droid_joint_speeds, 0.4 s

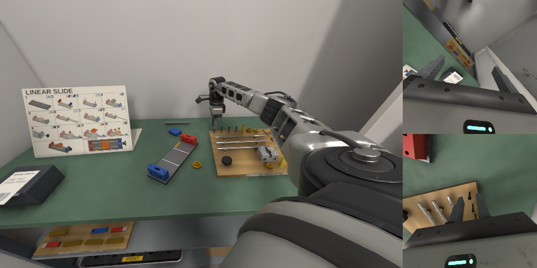R joints 71 59 -63 56 -104 93 -56, 495 -518 67, 0 0 -100, 77 -64 0, 28. L joints -35 134 53 96 125 -94 38, 420 262 301, 0 0 -100, 0 100 0, 110. Torso joints 436. Base. Head -43 36. Camera 104 -60 445, 59 -55 -59, -68 -73 0

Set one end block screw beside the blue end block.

[-0.03, -0.01, -0.01, -0.02, 0.00, -0.04, -0.03, 0.75, 0.00, 0.00, 0.00, 0.00, 0.00, 0.00, 0.00, 0.00, 0.000, 0.000, 0.000, 0.000, 0.00, 0.00]
